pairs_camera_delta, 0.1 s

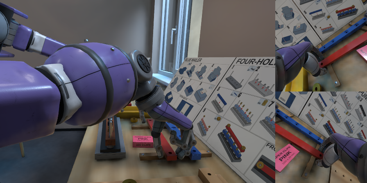R 80 148 420, -4 98 19, 99 1 15, 33, tips 15 23 124, 24 71 125, 6 71 125, -10 42 58. L 48 105 639, -4 98 18, -99 -1 -14, 34, tips 15 -23 124, 23 -72 125, 6 -71 125, -10 -42 59. Base. Camera 247, 4 -98 -19

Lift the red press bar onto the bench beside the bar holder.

R: position x=+0 y=+0 z=+0 grip=+4 thumb thumb_x=+0 thumb_y=-2 thumb_z=+0 index index_x=+0 index_y=+3 index_z=+0 middle middle_x=+0 middle_y=+1 middle_z=+0 ring ring_x=+0 ring_y=-1 ring_z=+6 | L: position x=+0 y=+0 z=+0 grip=+4 thumb thumb_x=+0 thumb_y=+2 thumb_z=+0 index index_x=+1 index_y=-4 index_z=+0 middle middle_x=+0 middle_y=-1 middle_z=+0 ring ring_x=+0 ring_y=+1 ring_z=+5 | base forward=+0 left=+0 turn_left=+0.0
